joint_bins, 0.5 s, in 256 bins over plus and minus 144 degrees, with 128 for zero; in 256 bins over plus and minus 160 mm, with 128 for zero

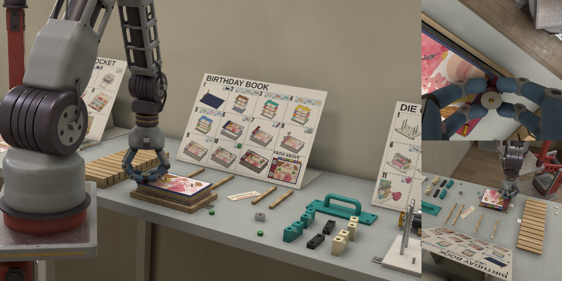R joints -55 28 134 0 19 -121, 510 320 45, 0 0 -100, -100 6 0, 11, tips 18 -13 131, 18 14 131, -18 13 131, -18 -13 130. Torso joints 403. Base. Camera 376 -1099 557, 20 94 -27, 98 -19 6

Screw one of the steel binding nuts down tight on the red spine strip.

128 128 128 129 128 105 5 128 132 128 128 124 128 128 124 128 128 132 128 128 128 128 128
